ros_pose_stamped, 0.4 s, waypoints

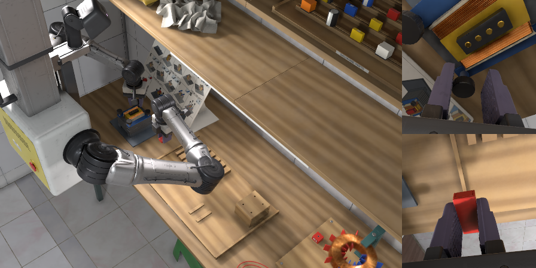R 418 -82 154, 0 0 -100, -6 -100 0, 20. L 480 188 110, 1 0 -100, -66 75 -1, 33. Base. Camera -343 -1048 1544, 47 47 -74, 73 -68 3
right_pose: {position: {x: 0.4184, y: -0.0817, z: 0.1535}, orientation: {x: -1.000, y: 0.029, z: -0.002, w: 0.002}}
right_gripper: {position: 0.0201}
left_pose: {position: {x: 0.4797, y: 0.1875, z: 0.1099}, orientation: {x: -0.354, y: 0.935, z: -0.002, w: 0.003}}
left_gripper: {position: 0.0331}
base: {forward: 0.0000, left: 0.0000, turn_left: 0.000}

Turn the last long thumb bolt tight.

right_pose: {position: {x: 0.4162, y: -0.0808, z: 0.1531}, orientation: {x: -1.000, y: 0.029, z: -0.001, w: 0.002}}
right_gripper: {position: 0.0011}
left_pose: {position: {x: 0.5051, y: 0.1912, z: 0.1089}, orientation: {x: -0.353, y: 0.936, z: 0.001, w: -0.001}}
left_gripper: {position: 0.0320}
base: {forward: -0.0005, left: 0.0002, turn_left: 0.002}
